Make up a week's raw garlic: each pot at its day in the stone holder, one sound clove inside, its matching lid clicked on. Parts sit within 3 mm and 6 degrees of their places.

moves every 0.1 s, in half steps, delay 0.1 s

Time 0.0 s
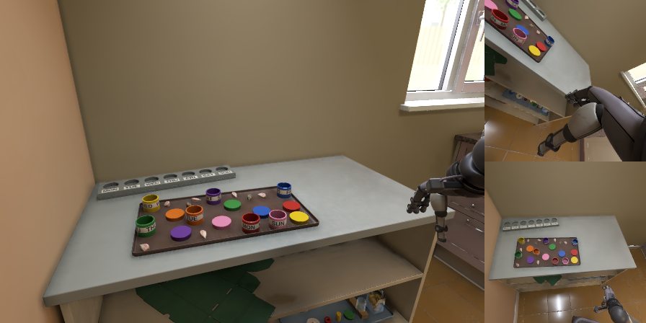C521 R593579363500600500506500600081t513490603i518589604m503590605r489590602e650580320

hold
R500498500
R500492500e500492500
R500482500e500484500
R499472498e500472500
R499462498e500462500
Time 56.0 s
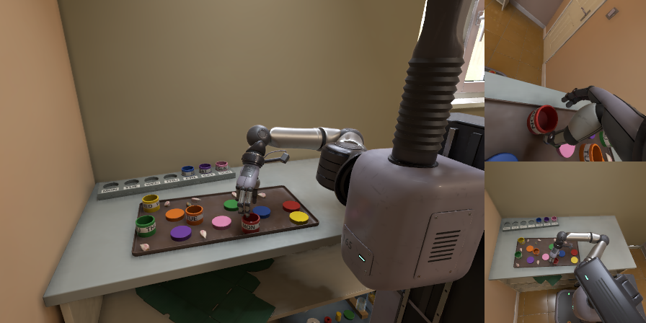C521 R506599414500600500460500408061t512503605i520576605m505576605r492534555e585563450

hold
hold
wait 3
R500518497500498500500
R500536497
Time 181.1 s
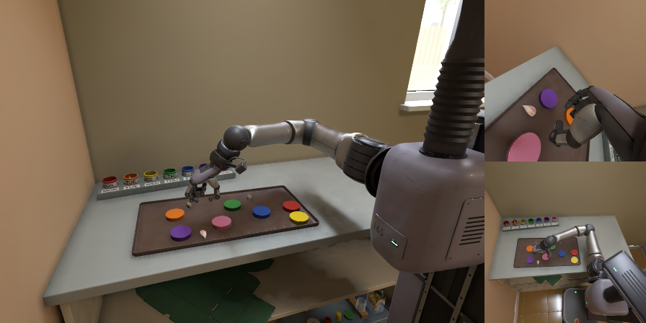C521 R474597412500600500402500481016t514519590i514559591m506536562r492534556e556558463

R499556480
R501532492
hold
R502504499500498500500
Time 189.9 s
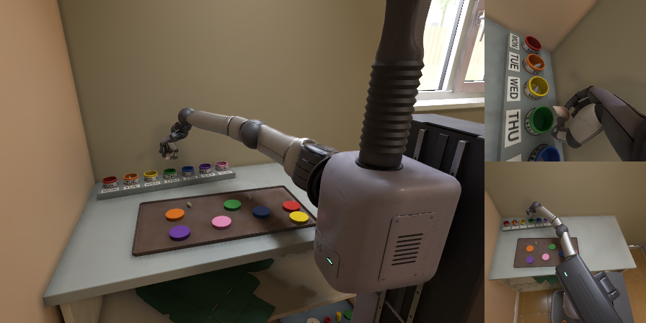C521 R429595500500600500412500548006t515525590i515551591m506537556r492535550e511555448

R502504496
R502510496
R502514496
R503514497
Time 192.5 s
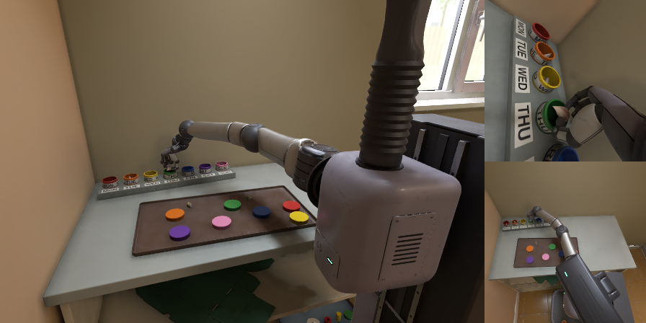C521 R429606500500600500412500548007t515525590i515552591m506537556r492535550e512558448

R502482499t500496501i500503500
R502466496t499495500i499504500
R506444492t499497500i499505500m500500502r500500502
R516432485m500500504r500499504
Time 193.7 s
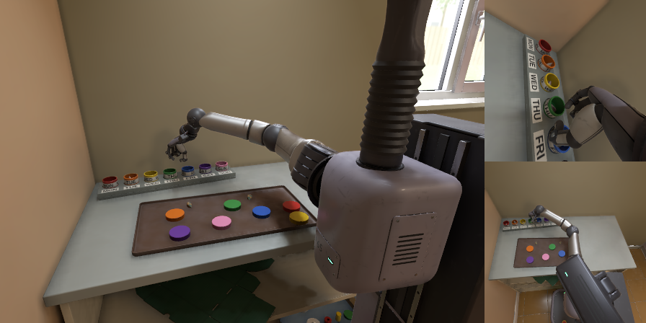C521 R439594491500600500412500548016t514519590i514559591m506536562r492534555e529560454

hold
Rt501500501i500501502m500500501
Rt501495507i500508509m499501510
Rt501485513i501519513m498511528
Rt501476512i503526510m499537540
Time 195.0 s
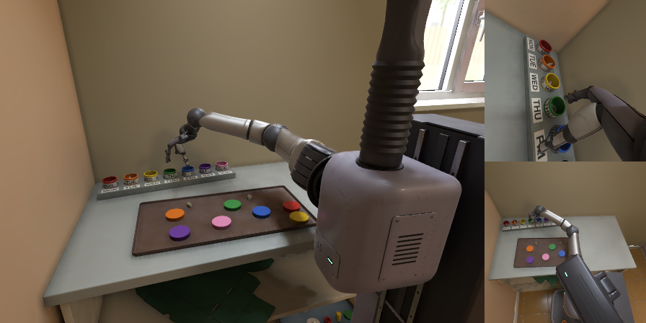C521 R439594491500600500412500548078t513494604i520583606m505586605r492534555e529560454

R528492474500482500500t500504500i500501499m500495500
R542494463500474500500i500503499
R557498453500466500500i500503498
R567498443500460500500i500504498e575524503
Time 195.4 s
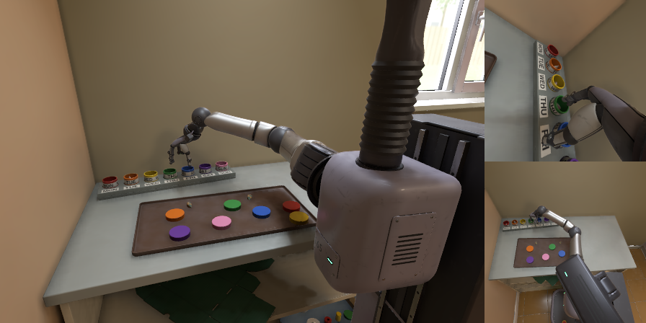C521 R444593487500600500408500538067t513500605i520579607m505580605r492534555e534562455

R573498438500456500500t500501500i500507498
R578498434500454500500t500506501i500505499m500497500r500500499
R576498432500452500500t500499500i501503498m501500500r500500501
R578500431499450498500t500499500
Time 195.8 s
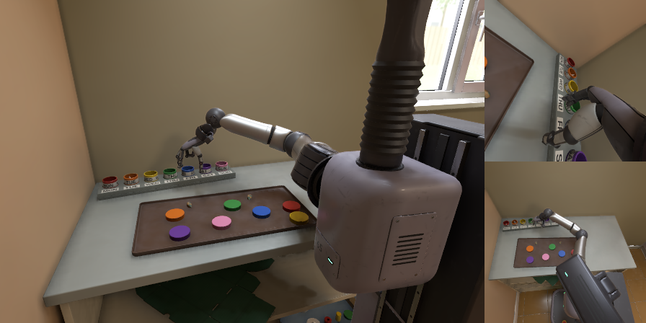C521 R454593478500600501402500518066t513501605i519582607m505578605r492534555e547567455

R578498431499450498500i500499499m500501500r500500501
R578498431497450500500i500497500
R578498431497450500500t500504500i500499500m500498500r500500499
R578498431499452498500t500499500m500501500
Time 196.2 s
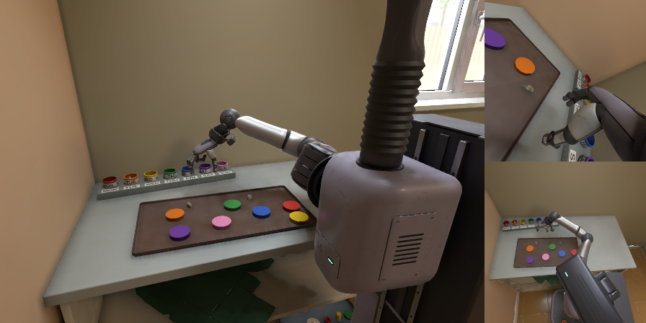C521 R469593466499600501401500486066t513501605i520581605m505578605r492534556e558571453

R578500431499452498500i500498500m500501500
R578504431499452498500i500498500m500501500
R576514432499450498500e550530472
R573530438499454498500r500500501e547534469
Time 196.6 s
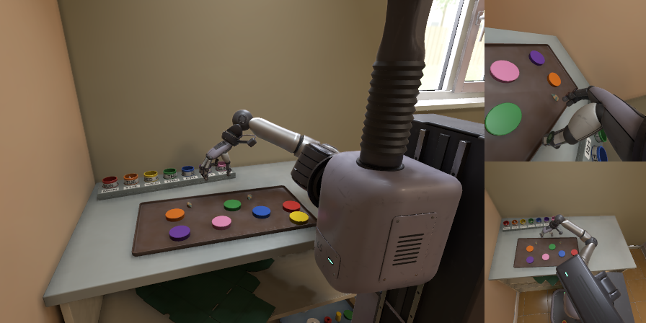C521 R482593455499600500408500460066t513500605i520579605m505579605r492534555e568575449

R559552449499462498500
R541564461497472500500
R524562475
R510548487
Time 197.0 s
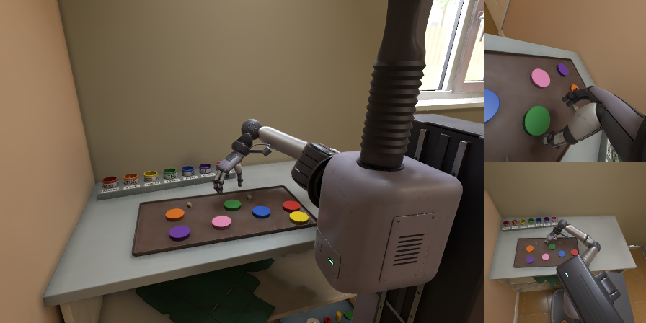C521 R492601447500600500419500441066t513500605i520579605m505579605r492534556e575580444

R503528495500498500500
hold
R499502498
hold
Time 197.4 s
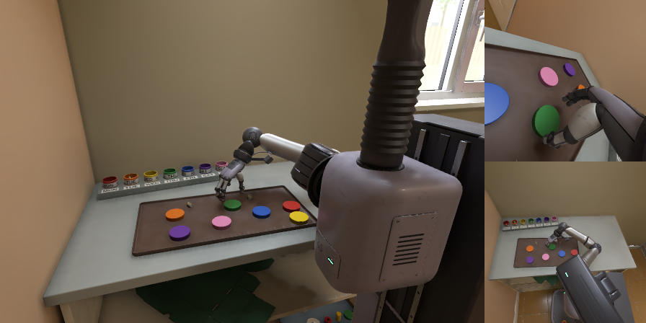C521 R493606446500600499420499440066t513500605i520579605m505579605r492534556e578582442

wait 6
R497498500
hold
hold
hold
R499518496502500499500
R499536496
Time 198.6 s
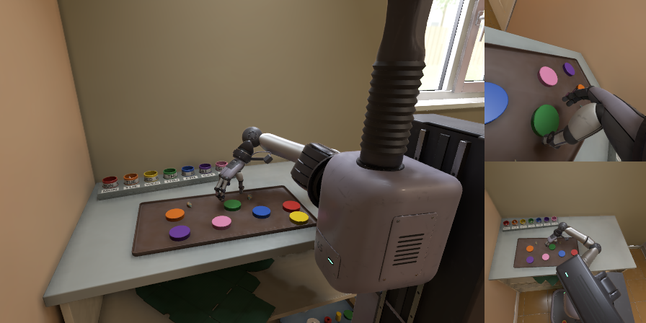C521 R492606447500600499420499440066t513500605i520579605m505579605r492534556e577582442

R499548496e505514491
R500544497
R499530498
hold
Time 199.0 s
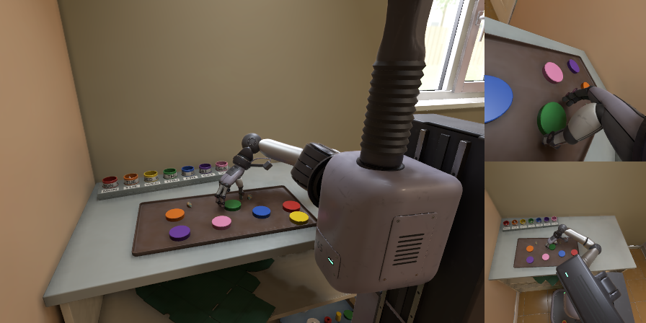C521 R492611446500600500420500440066t513500605i520579605m505579605r492534556e578583441

hold
hold
hold
R500500497t500504500i500495500m500495500
hold
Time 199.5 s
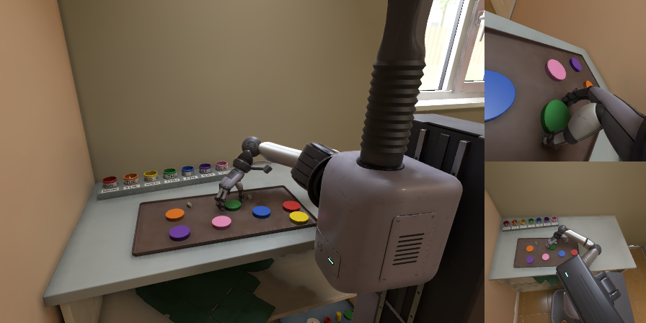C521 R492614446500600500420500440066t513500605i520579605m505579605r492534556e578584441

Rm500495500
R499500498t500503500i500496500m500495500
Rt500503500i500495500m500495500
Rt500503500m500495500
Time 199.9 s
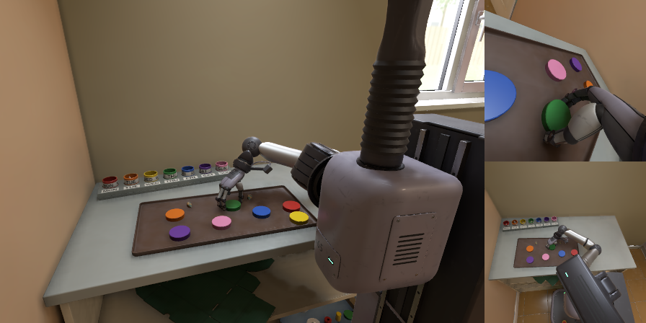C521 R493615446500600500420500440056t513504605i520573605m505572605r492534556e579584441

Rt500499500i500501500m500498500
Rt500504500i500499500r500500499
Rt500509500i500497500m500497499r500500498
R499498498t500513500i500494500m500495499r500500497
R499486498
R499470498i499493500m500494499r500500498
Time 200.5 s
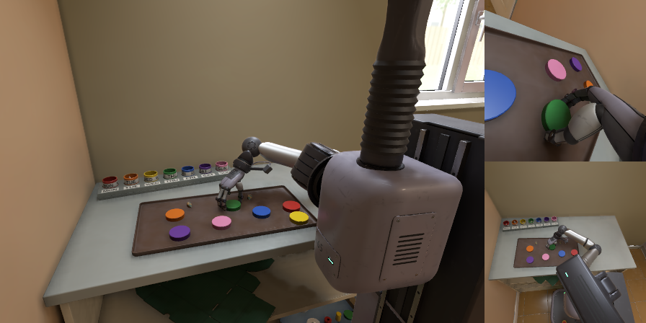C521 R492614446500600500420500440053t512506605i520571605m505570605r492534554e578584441

R497448497r500500498
R494428499500502500500t501511499r500500498
R482412512500508500500r500500498e471480524
R463404528500518500500e455474534
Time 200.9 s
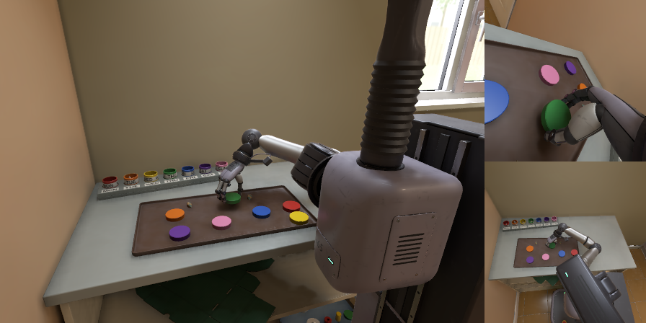C521 R492606447500600500420500441052t512505605i520571606m505570605r492534551e578582442

R437422549500530500500r500500498e439470539
R414446565500540500500e431464541
R401474578502546499500e425464538
R397490582502548499500t501512500r500501498
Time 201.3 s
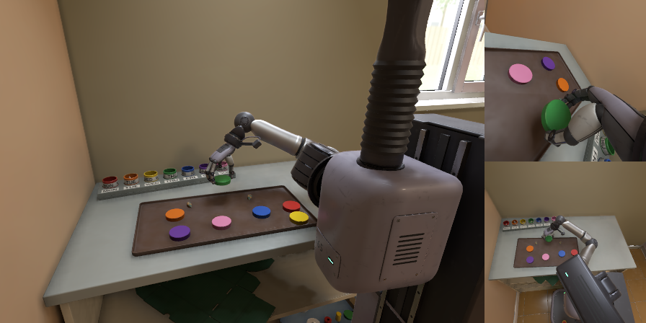C521 R482594455500600500411500455052t513505604i520571606m505570605r492534549e569577448

R395498583503548500500
R395500583501548502500
R395500583501550502500
R395500583503550500500r500501499
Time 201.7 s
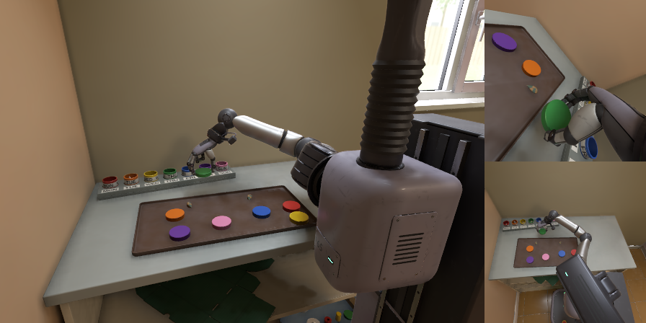C521 R465593469501600499402501480052t513505605i520571606m505570605r492535548e556571453

R395500583503550500500
R396500585503550500500
R396500585503550500500
R399500582503550500500
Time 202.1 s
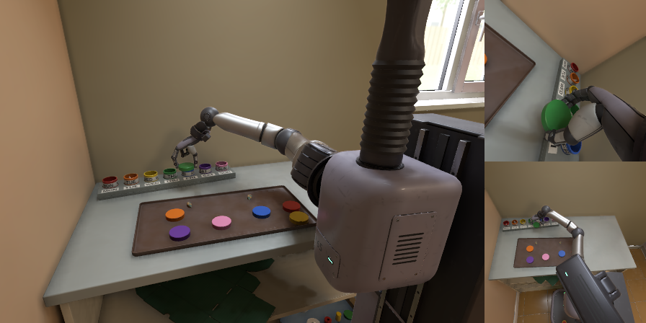C521 R447593483501600499400501509052t513505605i520571606m505570605r492536547e540564455

R407500576503544500500
R420500566503538500500
R441500551503530500500
R459500536504522502500
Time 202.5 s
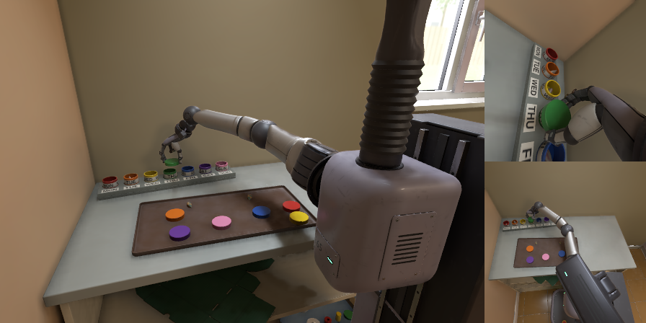C521 R432593495501600499405501532052t513505605i520571606m505570605r492536547e520556452

R480500519
hold
R498498501
hold
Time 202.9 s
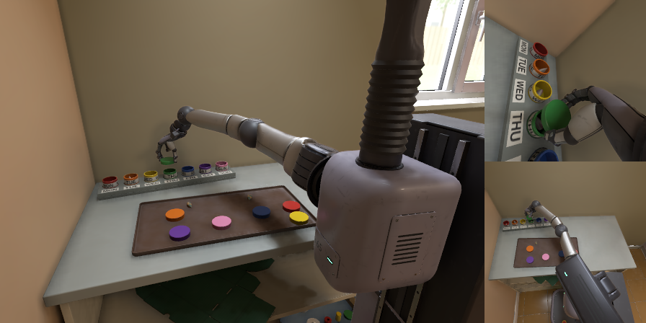C521 R428594499500600500408500539052t513505605i520571606m505570605r492536547e510554447

hold
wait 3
R503498497
R506498498
hold
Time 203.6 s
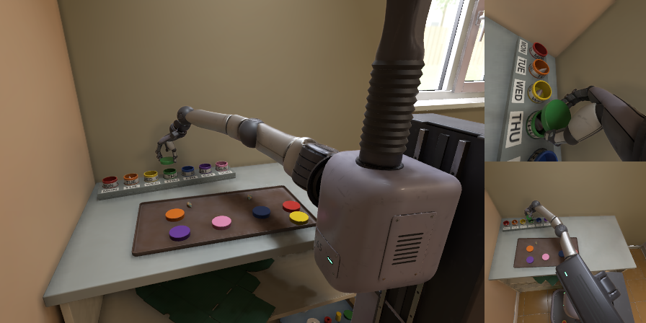C521 R428593499500600500408500539052t513505605i520571606m505570605r492536547e510554447

hold
hold
hold
R504512499497500500500
R506528501496500498500
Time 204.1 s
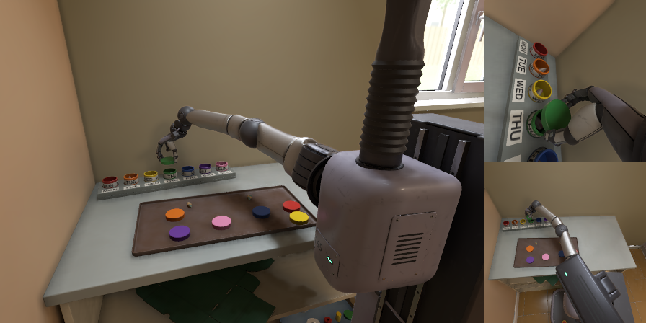C521 R428593499500600500408500539052t513505605i520571606m505570605r492536547e511554448

R506542501495500497500
R504546499495500497500
R502536499
R502526499
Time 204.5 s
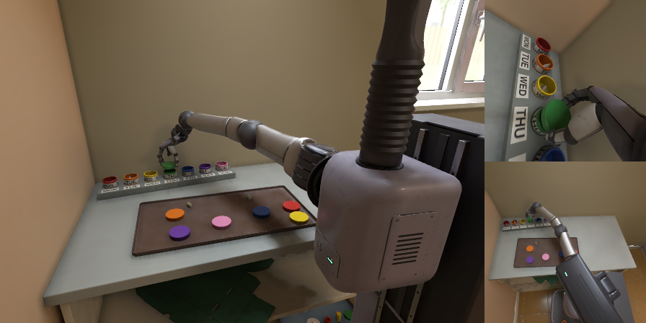C521 R429599499502600497408503539052t513505605i520571606m505570605r492536547e509556447

R503518497
R503514497
R503508497
hold
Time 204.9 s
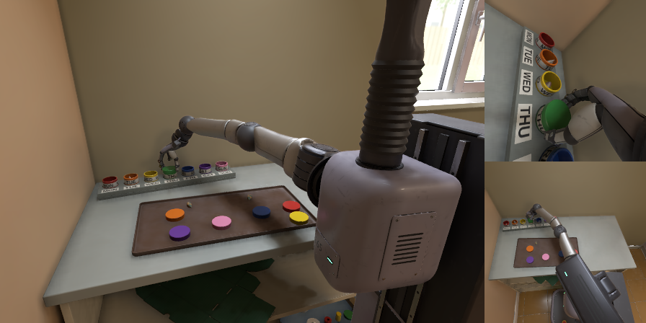C521 R429603499502600497408503539052t513506605i520571606m505570605r492536547e508557446

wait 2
Rt500506500i500497500m500497500
Rt500499500i500499500m500499500
Rt500498500i500502500m500502500
R502494496t500497500i500503500m500503500
R502484496t500497500i500504500m500504500
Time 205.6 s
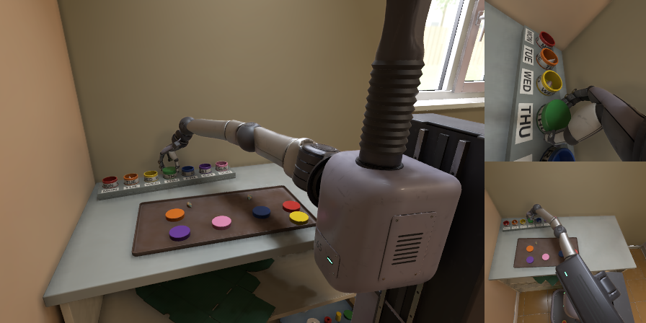C521 R429604499502600497408503539055t513504605i520572606m505571605r492536547e508557446

R502470496t500496500i500506500m500507500r500499502
R504452489r500499504
R505440475r500499506
R511446447
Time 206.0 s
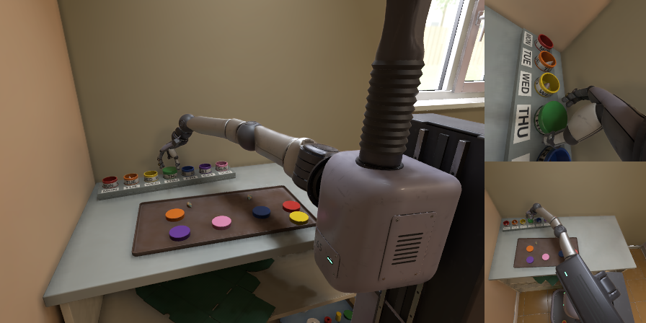C521 R429601499502600497408503539063t513501605i520577606m505576605r492535548e509556447

R517458419r500499505
R522476394
R525486376501500502500
R525494363
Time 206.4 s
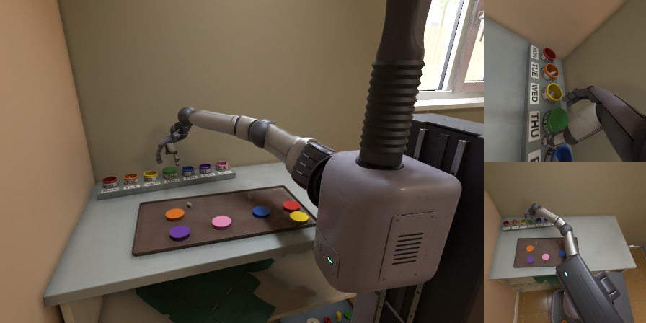C521 R431594491502600497408503539067t513499605i520579606m505579605r492534554e520556452

R524496359501500502500
R526498358
R527498359
R527498359500500500500
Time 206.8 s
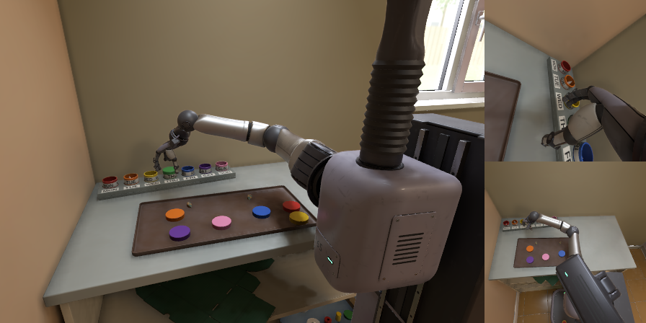C521 R435593466501600498408502540067t513499605i520579606m505579605r492533555e531561454

R527498359
R525500360
R525500360
R525500360500498500500
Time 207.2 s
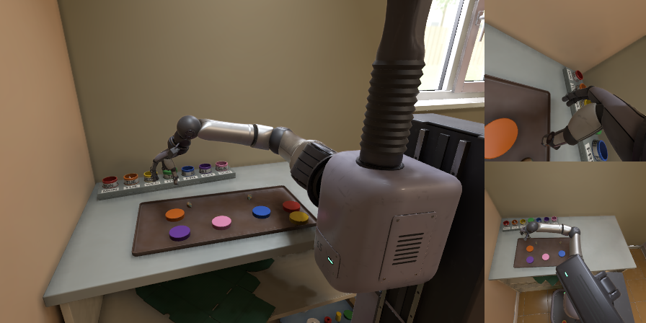C521 R440593444501600498408501540067t513499605i520579606m505579605r492533555e533563455

R525498360
R527498362503500500500
R527498362
R524500372
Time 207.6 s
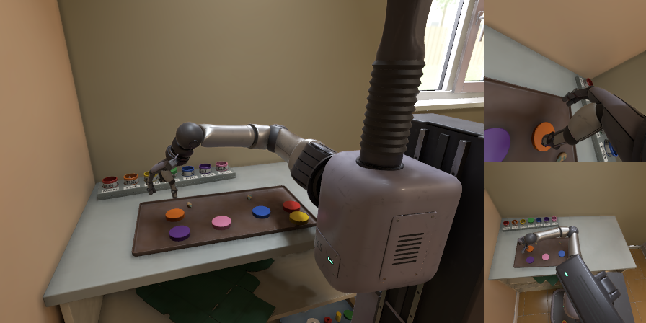C521 R444593421500600499408501540067t513499605i520579606m505579605r492533555e528560454

R521500384
R517500411e449478482
R514498435e459490485
R508498460e476494489
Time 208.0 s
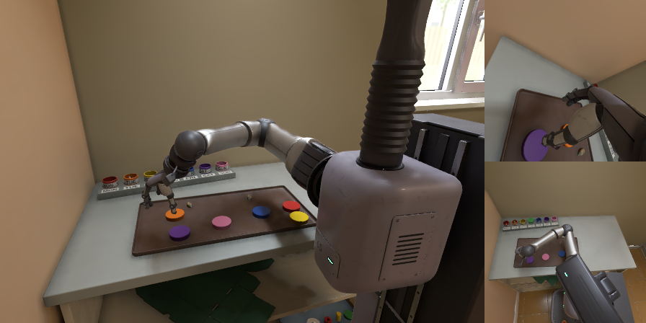C521 R447593403500600500408500540067t513499605i520579606m505579605r492533555e518555451

Re486496493
hold
hold
hold
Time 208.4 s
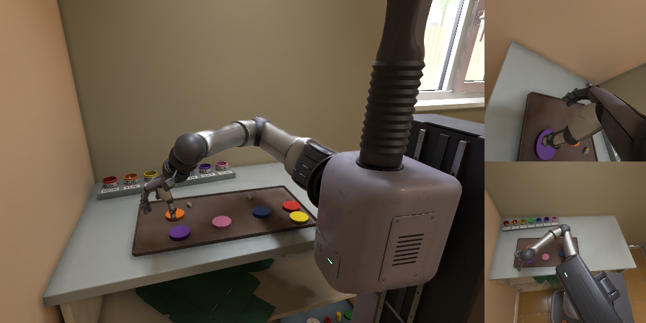C521 R449593397501600500408501540067t513499605i520579606m505579605r492533555e514554449

hold
hold
hold
R499500498
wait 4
B497500500
B489499500
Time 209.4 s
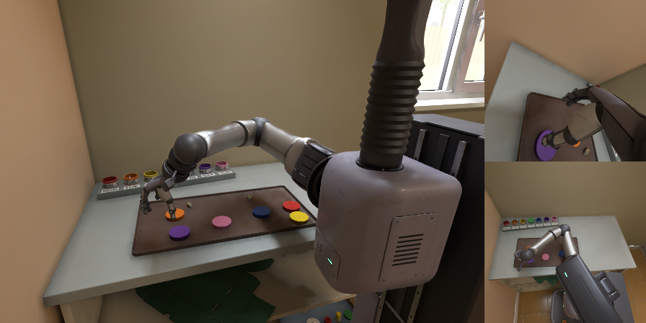C521 R448593397501600500408501540067t513499605i520579606m505579605r492533555e514554449

B479497500
B468496500
B459495499
B450494499
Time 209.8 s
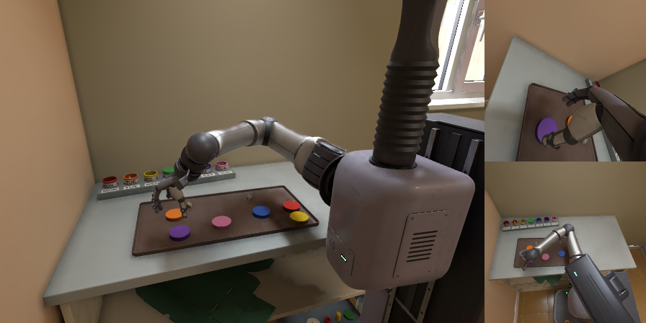C521 R457593399501600500408501540067t513499605i520579606m505579605r492533555e522554451

B443493499
B437492499
B433492499
B430491499
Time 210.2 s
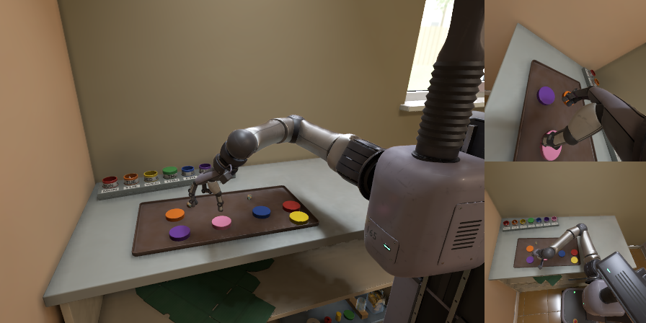C521 R477593406501600500408501540067t513499605i520579606m505579605r492533555e544554458

R502498499 B429491499
B429491499
B430491499
B433492499
